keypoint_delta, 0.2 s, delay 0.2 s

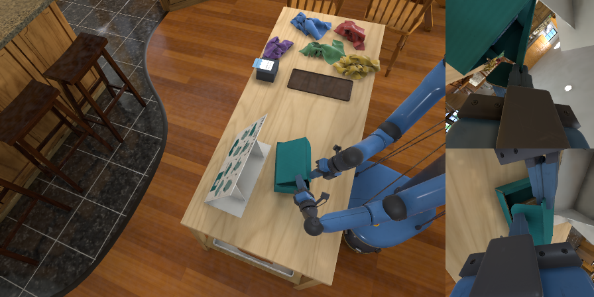R 320 1162 507, -47 88 7, -87 -48 14, 0. L 258 1157 491, -9 18 98, -57 -82 10, 5. Base. Camera 1296, -6 87 49, 100 7 0

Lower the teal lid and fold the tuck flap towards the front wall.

R487526502502500500501500500 L509520498501492501492487503 B500500500
